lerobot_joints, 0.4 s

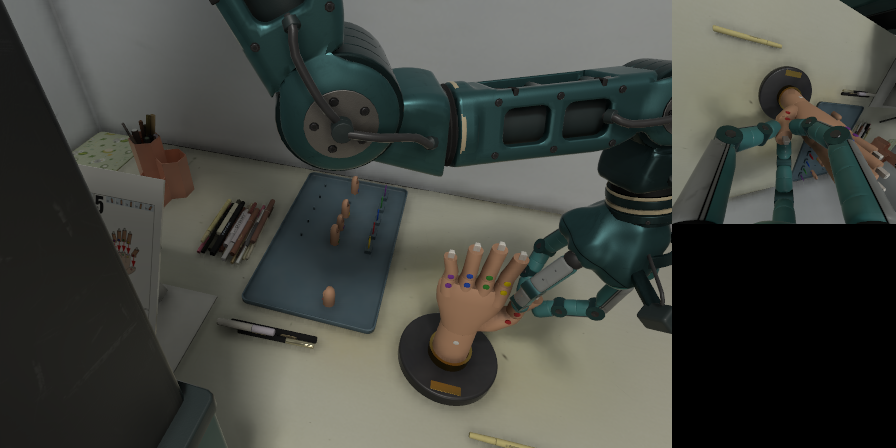R joints 70 19 77 -17 -83 -146, 199 -363 163, -2 36 -93, 28 90 34, 13, tips 0 -13 151, 14 8 152, -13 7 152. Torso joints 837. Base. Camera -163 -214 553, 72 19 -67, 28 -96 3
{"j1.pos": 69.5, "j2.pos": 18.9, "j3.pos": 77.3, "j4.pos": -16.7, "j5.pos": -83.5, "j6.pos": -145.6, "grip.pos": 9, "thumb_x.pos": 0.0, "thumb_y.pos": -13.3, "thumb_z.pos": 151.1, "index_x.pos": 13.5, "index_y.pos": 7.8, "index_z.pos": 152.1, "middle_x.pos": -13.0, "middle_y.pos": 7.5, "middle_z.pos": 151.9, "t1.pos": 836.6, "forward.pos": 0.0, "left.pos": 0.0, "turn_left.pos": 0.0}

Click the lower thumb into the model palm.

{"j1.pos": 69.5, "j2.pos": 19.2, "j3.pos": 74.3, "j4.pos": -16.8, "j5.pos": -81.0, "j6.pos": -144.9, "grip.pos": 7, "thumb_x.pos": 0.0, "thumb_y.pos": 5.7, "thumb_z.pos": 140.1, "index_x.pos": -16.6, "index_y.pos": -6.2, "index_z.pos": 131.1, "middle_x.pos": 17.0, "middle_y.pos": -5.5, "middle_z.pos": 130.9, "t1.pos": 836.3, "forward.pos": 0.1, "left.pos": 0.0, "turn_left.pos": 0.0}
